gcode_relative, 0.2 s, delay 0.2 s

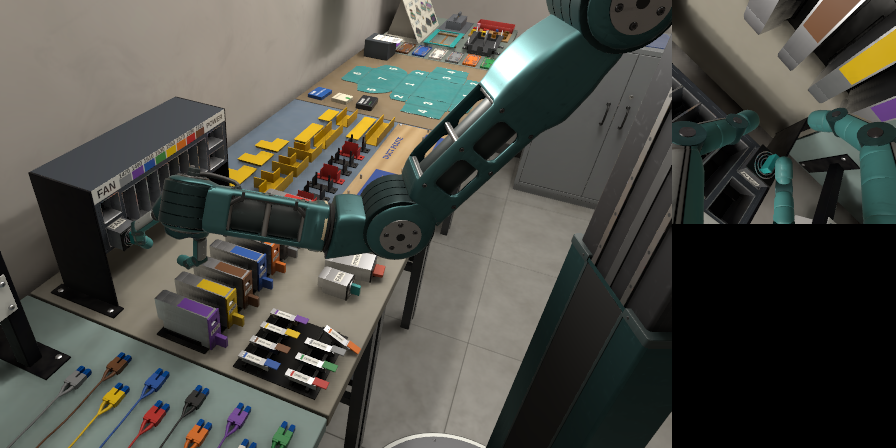R 605 -139 147, 40 -36 -85, 26 93 -27, 54, tips 0 -35 152, 30 17 152, -31 18 152. Base. Camera 395 551 684, -8 -81 -58, -100 4 7

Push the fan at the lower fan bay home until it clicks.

G91 G1 X16.4 Y-8.0 Z0.5 A0.0 B0.0 C0.0 S53.8
